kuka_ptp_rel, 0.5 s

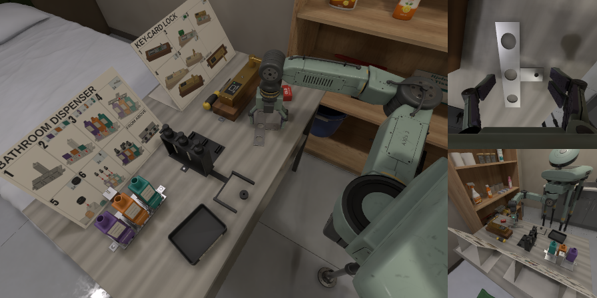R joints 77 95 -83 112 98 -94 -97, 652 -156 808, 0 0 -100, -72 -69 0, 98. Torso joints 566. Base. Camera 258 271 1509, 48 -28 -83, -61 -79 -9

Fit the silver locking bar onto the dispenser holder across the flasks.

PTP_REL {A1 -0.01, A2 -1.01, A3 -1.11, A4 0.37, A5 -1.33, A6 0.67, A7 0.20}
